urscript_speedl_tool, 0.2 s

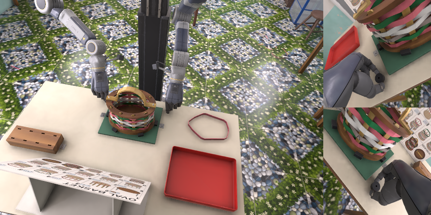R -208 798 697, 0 100 0, 19 0 -98, 10, tips 16 29 124, 15 64 125, 7 45 62, -11 43 55, -22 42 51. L 92 796 649, 0 100 0, 16 0 99, 12, tips 15 -28 124, 15 -66 125, 6 -45 63, -10 -43 56, -22 -42 51. Base. Camera 813, 6 77 63, 100 -7 0

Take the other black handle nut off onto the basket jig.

speedl(in_tool([0.000, 0.000, 0.000, 0.00, 0.00, 0.00]), a=5) # right
rq_move(220) # right
set_thumb([-0.001, -0.024, 0.004]) # right
set_index([-0.002, 0.022, 0.003]) # right
set_middle([0.000, 0.000, 0.000]) # right
set_ring([0.000, 0.000, 0.000]) # right
set_little([0.000, 0.000, 0.000]) # right
speedl(in_tool([0.000, 0.000, 0.000, 0.00, 0.00, 0.00]), a=5) # left
rq_move(216) # left
set_thumb([0.000, 0.008, 0.000]) # left
set_index([0.000, 0.000, 0.000]) # left
set_middle([0.000, 0.000, 0.000]) # left
set_ring([0.000, 0.000, 0.000]) # left
set_little([0.000, 0.000, 0.000]) # left
set_base([0.000, 0.000, 0.00])
